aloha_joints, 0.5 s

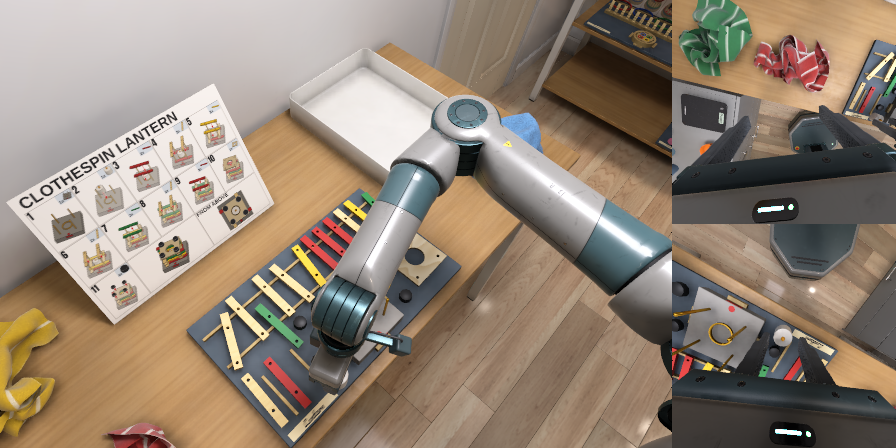R joints 89 36 -96 120 -95 84 -94, 510 -137 74, 0 0 -100, 4 100 0, 53. L joints 111 35 -97 81 -74 98 -135, 677 245 304, 0 0 -100, 0 -100 0, 128. Torso joints 728. Base. Camera 444 99 898, 18 -52 -83, -93 -37 3
[1.940, 0.613, -1.701, 1.406, -1.290, 1.702, -2.348, 1.00, 1.546, 0.634, -1.681, 2.086, -1.655, 1.469, -1.648, 0.42, 0.728, 0.000, 0.000, 0.000]

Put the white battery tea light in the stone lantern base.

[1.940, 0.612, -1.701, 1.405, -1.290, 1.702, -2.348, 1.00, 1.529, 0.635, -1.689, 2.084, -1.675, 1.460, -1.649, 0.42, 0.728, 0.000, 0.000, 0.000]
